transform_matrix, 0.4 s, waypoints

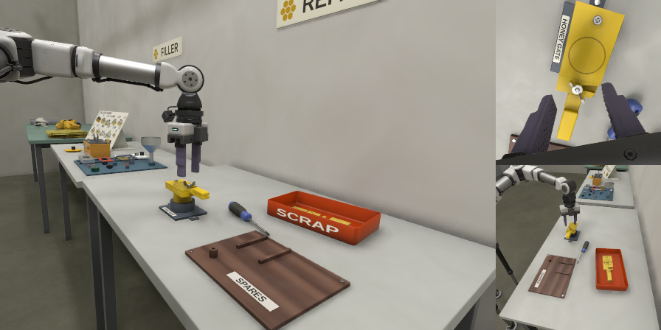R 700 127 125, -1 1 -100, 96 28 0, 50. Base. Camera 237 -450 285, 76 62 -19, 64 -77 4
matrix: -0.279 0.960 -0.007 0.700 0.960 0.279 0.010 0.127 0.011 -0.004 -1.000 0.125; gripper: 0.050
base: 0.000 0.000 0.000

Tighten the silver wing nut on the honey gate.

matrix: -0.563 0.826 -0.008 0.699 0.826 0.563 0.009 0.123 0.012 -0.002 -1.000 0.124
